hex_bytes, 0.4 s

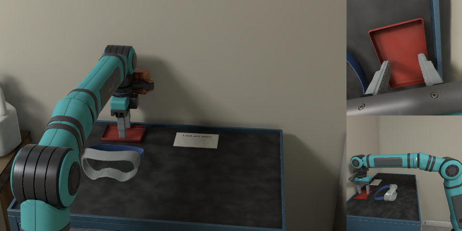R -168 881 1484, 0 100 0, 14 0 99, 50. Camera 905, -1 49 87, 100 3 0

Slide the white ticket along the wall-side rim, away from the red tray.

43A7DE75F80480880036A
